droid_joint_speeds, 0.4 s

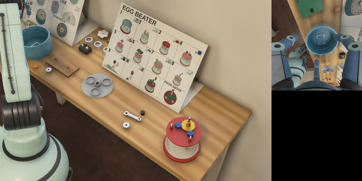R joints -55 25 83 -8 67 101, 306 436 159, 0 -1 -100, 74 -68 1, 111, tips 0 -64 147, 55 32 147, -55 31 147. Torso joints 249. Base. Camera -356 -758 1170, 50 41 -76, 63 -78 0

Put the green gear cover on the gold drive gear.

[-0.18, 0.61, -0.68, 0.00, 0.10, 0.51, 0.22, 0.000, 0.000, 0.000, 0.000, 0.000, 0.000, 0.000, 0.000, 0.000, 0.000, 0.000, 0.000, 0.000]
